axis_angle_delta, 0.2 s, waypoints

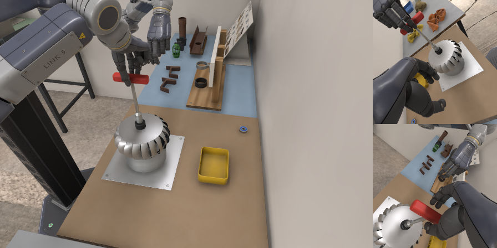R 395 123 345, 0 2 -100, -29 96 2, 37, tips 15 21 124, 24 73 125, 7 72 125, -10 40 66, -21 39 59. L 335 338 290, 0 0 -100, -34 94 0, 42, tips 15 -18 124, 24 -75 126, 6 -75 125, -10 -40 66, -22 -39 60. Base. Camera 768 -279 665, -33 65 -69, 89 45 0

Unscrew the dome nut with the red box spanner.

right position: 0.0 -0.1 -0.1; rotation: -0.82 -0.57 -0.05 0.9; gripper: 3.7; thumb: 0.0 0.0 0.0; index: 0.0 0.1 0.0; ring: 0.0 0.0 0.0; little: 0.0 0.0 0.1
left position: 0.0 -0.1 0.0; rotation: 0.93 -0.08 -0.36 0.1; thumb: 0.0 0.0 0.0; index: 0.0 0.0 0.0; middle: 0.1 0.0 0.0; ring: 0.0 0.0 0.0; little: 0.0 0.0 -0.1
